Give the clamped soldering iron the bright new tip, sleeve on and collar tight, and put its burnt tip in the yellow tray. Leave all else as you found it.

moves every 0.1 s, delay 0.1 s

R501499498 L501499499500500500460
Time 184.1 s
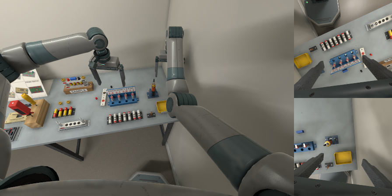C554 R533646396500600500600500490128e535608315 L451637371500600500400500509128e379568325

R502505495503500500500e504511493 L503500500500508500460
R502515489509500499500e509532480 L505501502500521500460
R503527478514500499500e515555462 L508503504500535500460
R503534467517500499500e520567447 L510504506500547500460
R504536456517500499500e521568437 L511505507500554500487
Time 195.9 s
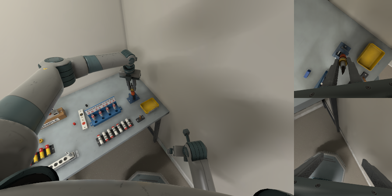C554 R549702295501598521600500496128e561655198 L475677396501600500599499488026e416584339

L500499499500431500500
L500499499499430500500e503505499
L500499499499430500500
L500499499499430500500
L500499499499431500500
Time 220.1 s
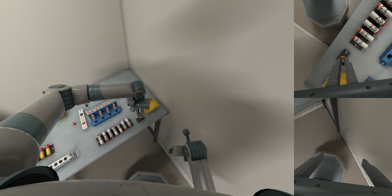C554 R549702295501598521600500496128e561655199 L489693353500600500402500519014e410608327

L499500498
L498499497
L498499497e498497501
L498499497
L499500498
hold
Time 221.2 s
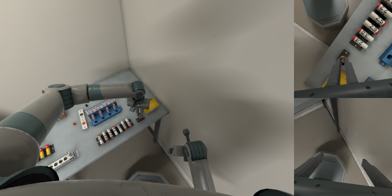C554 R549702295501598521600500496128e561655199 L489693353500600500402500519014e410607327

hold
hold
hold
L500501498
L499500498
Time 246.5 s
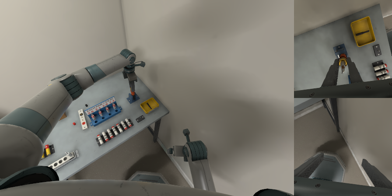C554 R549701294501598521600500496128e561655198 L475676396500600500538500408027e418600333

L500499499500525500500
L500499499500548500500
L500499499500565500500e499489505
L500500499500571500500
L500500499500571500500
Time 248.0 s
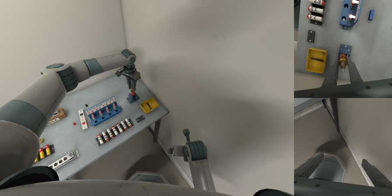C554 R549701295501598521600500496128e561655199 L475676396500600500425500566027e416590337

L501500499500570500500
L501500499500570500500
L501500499500570500500
L501500499500570500500e503494503
L501500499500569500500
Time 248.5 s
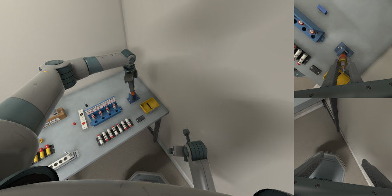C554 R549702295501598521600500496128e561655199 L475676396500600500521500598027e416587338

L501500499500569500500
L501500499500569500500
L501500499500570500500e504495503
L501500498500570500500
L501500498500570500500
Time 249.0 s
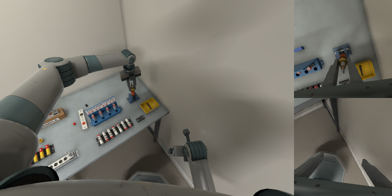C554 R549702295501598521600500496128e561655199 L475677396500600500595500530027e416584339

L501500498500570500500
L501500498500567500500e504496503
L500500498500548500500
L500500498500526500500
hold
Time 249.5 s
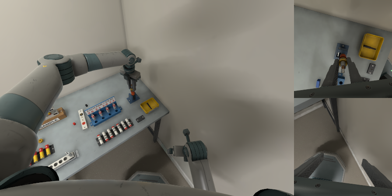C554 R549701294501598521600500496128e561655198 L475676396500600500582500442027e417582340

hold
hold
L500500499500499500511
hold
hold
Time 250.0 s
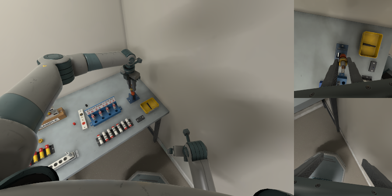C554 R549701294501598521600500496128e561655198 L475677396500600500579500439038e416582340

hold
L501498499500497500500
L501498499500479500500
L500499499500456500500
L500499499500439501500e503504499
L499499498500433501500
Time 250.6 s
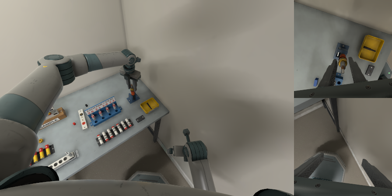C554 R549701294501598521600500496128e561655198 L475677396501600500591499458038e417583340

L500499498500431500500
L500499498500431500500e501505499
L500499499500431500500
L501498500500431501500
L501499499500430501500
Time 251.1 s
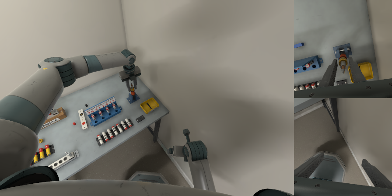C554 R549701294501598521600500496128e561655198 L475677396500600500583500556038e416584339

L500499499500430500500e502505499
L500499499500430500500
L500499499500431500500
L500499498500431500500
L500498499500431501500e502507497
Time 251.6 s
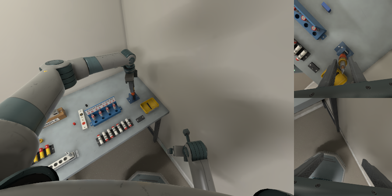C554 R549701294501598521600500496128e561655198 L475677396500600500491500600038e416587338

L500499499500430501500
L501499499500430500500
L500499498500430500500e502507498
L500498499500431500500
L500499499500431500500
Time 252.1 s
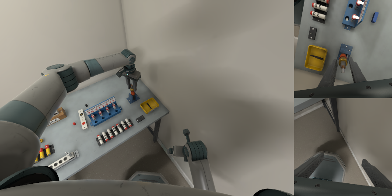C554 R549702294501598521600500496128e561655198 L475677396500600500409500542038e416591337

L500499499500431500500e503508497
L500499498500430500500
L501498499500430500500
L501499498500430500500e503509497
L500499499500430500500
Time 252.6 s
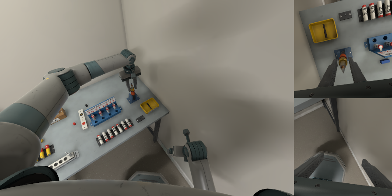C554 R549702294501598521600500496128e561655198 L475677396500600500419500441038e417595335

L500499499500429500500
L500499499500428500500
L501498499500429501500e506510496
L500499499500447501500
L500499499500471500462
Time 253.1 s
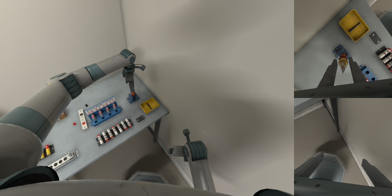C554 R549702294501598521600500496128e561655198 L475676396500600500513500401038e418599333

L500499499501489500500
hold
hold
L500499499500502500500
L500499499500520500500
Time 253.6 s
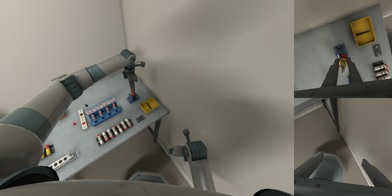C554 R549701294501598521600500496128e561655198 L475676396500600500539500408027e418600333

L500499499500544500500
L500499499500563500500e498488505
L500499499500571500500
L500499499500571500500
L500499499500571500500
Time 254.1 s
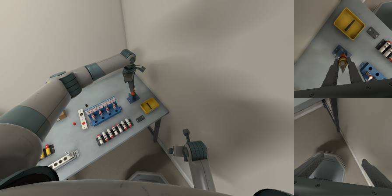C554 R549701295501598521600500496128e561655199 L475676396500600500476500403027e418597334

L500499499500570500500e500488505
L500499499500570500500
L500499499500569500500
L500499499500569500500
L500499499500570500500e501491504
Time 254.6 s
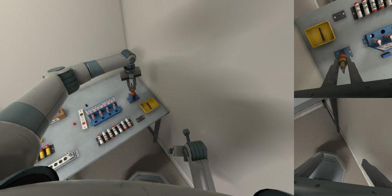C554 R549701295501598521600500496128e561655199 L475677396500600500407500464027e417593336

L501499499500570499500
L501499499500570500500
L501499499500569500500
L501499499500569500500e502492504
L501499499500569500500
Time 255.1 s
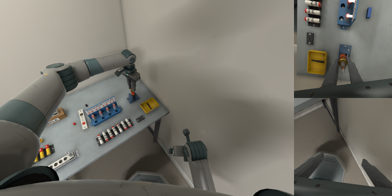C554 R549702295501598521600500496128e561655199 L475677396500600500430500571027e416590337

L501499499500570500500
L501499499500570500500
L501499499500570500500e503493503
L501499499500570500500
L501499499500570500500
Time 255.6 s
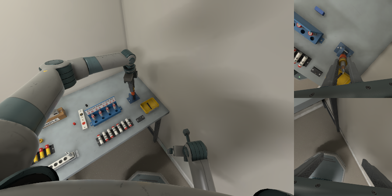C554 R549701295501598521600500496128e561655198 L475677396500600500527500596027e416586338

L501499499500569500500
L501499499500569500500e503494503
L501499498500569500500
L501499498500570500500
L501499498500570500500
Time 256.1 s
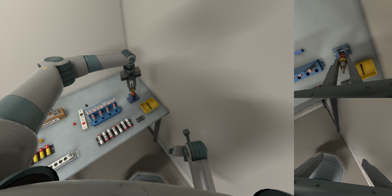C554 R549702294501598521600500496128e561655198 L475677396500600500597500524027e416584339

L501499498500569500500e503495502
L500499498500553500500
L500499498500530500500
hold
hold
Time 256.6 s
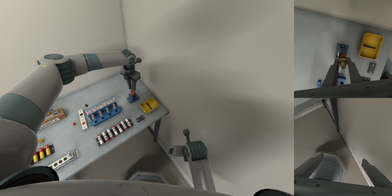C554 R549701294501598521600500496128e561655198 L475677396500600500581500441027e417582340

hold
L500499498500500500511
hold
L500498499500499500500
L500498500500483500500
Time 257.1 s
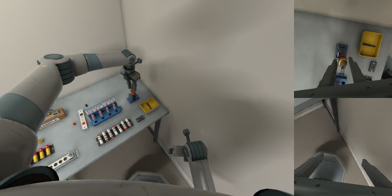C554 R549701294501598521600500496128e561655198 L475677396500600500579500439038e417582340

L500499500500460500500
L500499499500441501500
L500499499500433501500e503504499
L500499499500431500500
L500499499500431500500
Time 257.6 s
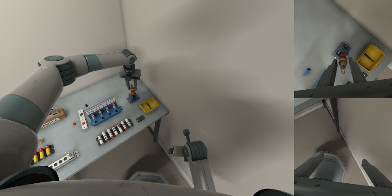C554 R549701294501598521600500496128e561655198 L475677396500600500600500493038e417583339

L500499499500431500500e502506499
L500499499500430501500
L500499499500430501500
L500499498500430500500e502504500
L500499499500431500500
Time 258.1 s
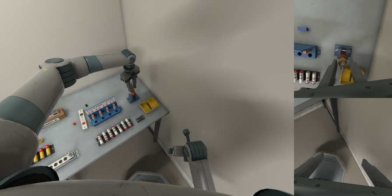C554 R549702294501598521600500496128e561655198 L475677396500600500556500583038e417586339

L500499499500431500500
L500499499500431500500
L500499498500430501500
L500498499500430501500e503507498
L501499498500430500500
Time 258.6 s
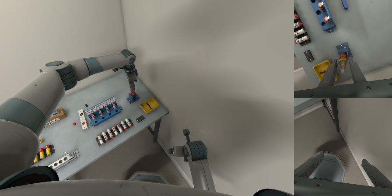C554 R549702294501598521600500496128e561655198 L475677396500600500455500589038e416588338

L501499499500431500500
L500499499500431500500e503507498
L500499499500431500500
L500499499500430500500
L500499498500430500500
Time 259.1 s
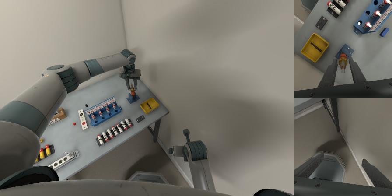C554 R549702294501598521600500496128e561655198 L475677396500600500401500516038e417591336

L500499499500431500500e504508498
L501499499500431500500
L501499499500430500500
L501499499500428500500e504510497
L500499498500428500500
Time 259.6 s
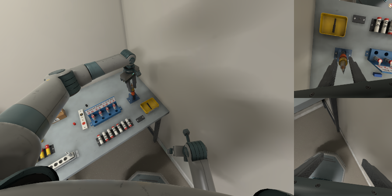C554 R549702294501598521600500496128e561655198 L475677396500600500446500416038e417596335

L500499499500428501500
L500499499500443500500
L500499499500466500462
hold
hold
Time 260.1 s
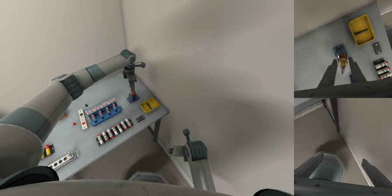C554 R549701294501598521600500496128e561655198 L475677396500600500535500406036e418600333

hold
hold
L500499499500515500500e501494503
L500499499501539500500
L500499499501560500500
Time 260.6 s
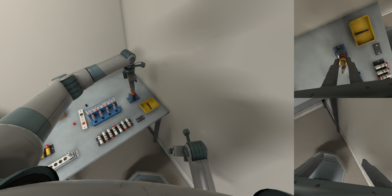C554 R549701295501598521600500496128e561655198 L475677396500600500529500404027e418600333

L500499499501569500500
L500499499501571500500e499488506
L500499499501571500500
L500499499501570500500
L500499499501570500500
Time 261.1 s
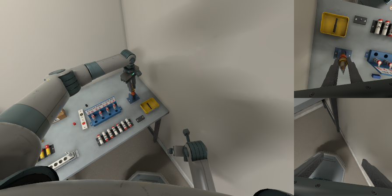C554 R549702295501598521600500496128e561655198 L475677396500600500433500426027e417595335

L500499499500570500500e501489505
L500499499500570500500
L500499499500569500500
L501499499500569500500
L501499499500570499500
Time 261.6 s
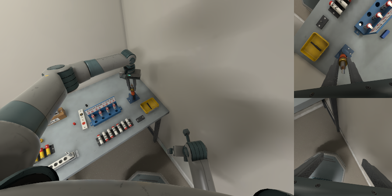C554 R549702295501598521600500496128e561655198 L475677396500600500402500522027e417591337

L501499499500570499500e501491504
L501499499500570499500
L501499499500569500500
L501499499500569500500
L501499499500570500500
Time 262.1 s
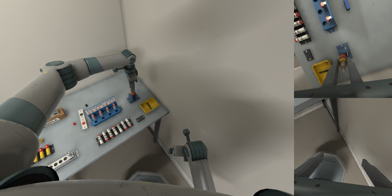C554 R549701295501598521600500496128e561655199 L475677396500600500461500592027e417588338

L501499499500570500500e503494503
L501499499500570500500
L501499499500569500500
L501499499500569500500e503493503
L501499499500570500500
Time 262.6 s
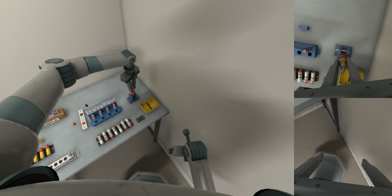C554 R549701295501598521600500496128e561655198 L475677396500600500569500572027e417586339

L501499499500570500500
L501499498500570500500
L501499498500569500500
L501499498500569500500e503493503
L500499498500557500500
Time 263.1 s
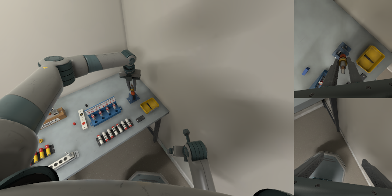C554 R549702294501598521600500496128e561655198 L475677396500600500597500476027e417583339

L500499498500535500500
hold
hold
hold
hold
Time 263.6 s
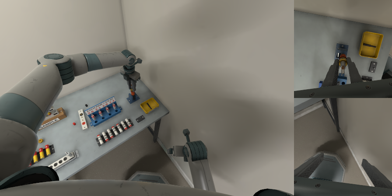C554 R549702294501598521600500496128e561655198 L475677396500600500579500439027e417581340

L500499499500500500511
hold
L500498499
hold
L500498499500488500500
L500499499500466500500
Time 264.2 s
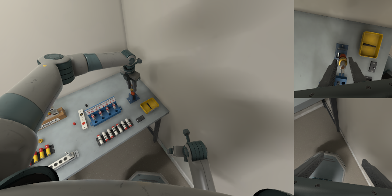C554 R549702294501598521600500496128e561655198 L475677396500600500579500439038e417582340

L500499499500447500500
L500499499500437500500
L500499499500435501500e503504499
L500499498500434501500
L501499499500434500500
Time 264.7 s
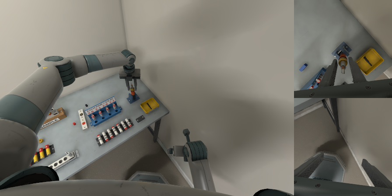C554 R549702294501598521600500496128e561655198 L475677396500600500600500506038e416584339

L501499499500433500500
L500499499500433500500e502505499
L500499499500433500500
L500499499500434500500
L500499499500434500500
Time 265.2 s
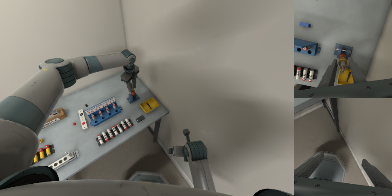C554 R549702294501598521600500496128e561655198 L475677396500600500548500588038e416586339

L500499499500434500500e503504500
L500499499500433500500
L500498499500445501500
L500499499500467500500
hold
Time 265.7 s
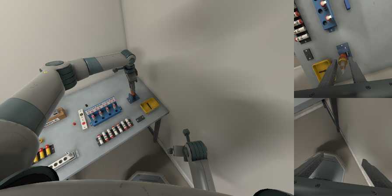C554 R549701294501598521600500496128e561655198 L475677396500600500454500589038e416588338

hold
hold
L501499498500500500500
L501499498500500500462
hold
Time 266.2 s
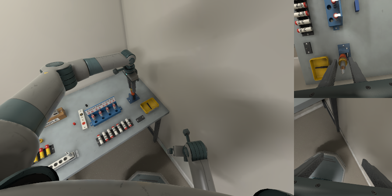C554 R549701294501598521600500496128e561655198 L475677396500600500444500583038e416588338

hold
hold
L500498499500511500500
L500498499500531500500
L500499499500548500500
L500499499500557500500
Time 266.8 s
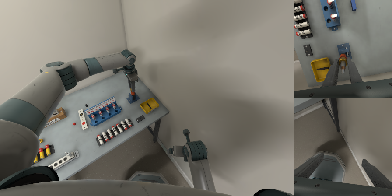C554 R549701294501598521600500496128e561655198 L475677396500600500455500589027e416588338

L500499499500560500500e503493503
L500499499500561500500
L500499499500561500500
L500499499500560500500
L500499499500560500500e503494503
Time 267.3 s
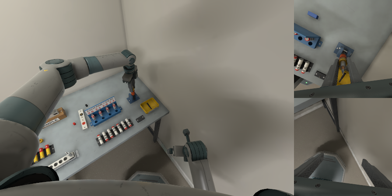C554 R549702295501598521600500496128e561655198 L475677396500600500542500591027e417586339

L500499499500561500500
L500499499500561500500
L500499499500561500500
L500499499500561500500
L501499499500562500500e504495502
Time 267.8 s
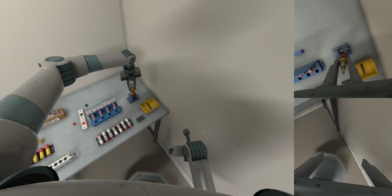C554 R549701294501598521600500496128e561655198 L475677396500600500597500523028e417584339

L501499499500551500500
L501498498500531500500
L500498498500514500500
hold
hold
